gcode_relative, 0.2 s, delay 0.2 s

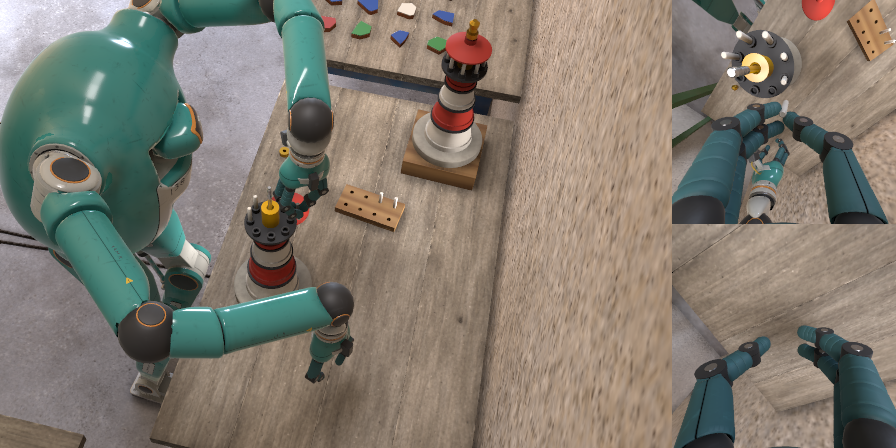R 530 -307 133, 0 0 -100, 37 93 0, 30, tips 0 -24 145, 12 23 146, -12 23 147. L 424 -110 346, -6 0 -100, 78 62 -5, 0, tips 0 7 146, 12 -11 147, -12 -7 146. Base. Camera 633 -941 1504, -10 57 -82, 97 23 4

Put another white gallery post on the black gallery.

T1 G91 G1 X0.0 Y0.0 Z0.0 A0.0 B0.0 C0.0 S29.3
T2 G91 G1 X-3.1 Y-1.2 Z-5.8 A0.3 B-0.2 C0.7 S0.0
